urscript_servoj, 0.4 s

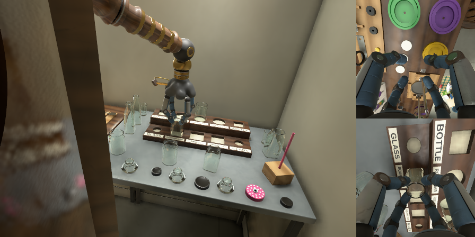R joints -53 71 116 90 -69 -65 9, 651 -166 99, 0 0 -100, 57 -82 0, 39, tips 0 -30 179, 31 0 179, 0 29 179, -29 0 178. L joints 72 59 -104 108 56 -88 85, 574 355 167, 0 0 -100, -71 -71 0, 59, tips 0 39 179, 40 0 179, 0 -39 179, -39 0 179. Torso joints 510. Base. Camera -99 -190 493, 88 3 -47, 7 -99 7
servoj([-0.9264, 1.2446, 2.0222, 1.5747, -1.2058, -1.1430, 0.1585]) # right
rq_move(204) # right
set_thumb([0.000, -0.030, 0.179]) # right
set_index([0.031, 0.000, 0.179]) # right
set_middle([0.000, 0.029, 0.179]) # right
set_ring([-0.029, 0.000, 0.178]) # right
servoj([1.2646, 1.0321, -1.8111, 1.8857, 0.9835, -1.5358, 1.4818]) # left
rq_move(178) # left
set_thumb([0.000, 0.039, 0.179]) # left
set_index([0.040, 0.000, 0.179]) # left
set_middle([0.000, -0.039, 0.179]) # left
set_ring([-0.039, 0.000, 0.179]) # left
set_torso([0.510])
set_base([0.000, 0.000, 0.0000])

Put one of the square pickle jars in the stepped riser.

servoj([-0.9280, 1.2493, 2.0201, 1.5834, -1.2075, -1.1493, 0.1538]) # right
rq_move(195) # right
set_thumb([0.000, -0.033, 0.179]) # right
set_index([0.033, 0.000, 0.179]) # right
set_middle([0.000, 0.032, 0.179]) # right
set_ring([-0.032, 0.000, 0.179]) # right
servoj([1.2654, 1.0323, -1.8112, 1.8868, 0.9834, -1.5360, 1.4821]) # left
set_middle([0.000, -0.040, 0.179]) # left
set_ring([-0.040, 0.000, 0.179]) # left
set_base([0.000, 0.000, -0.0001])
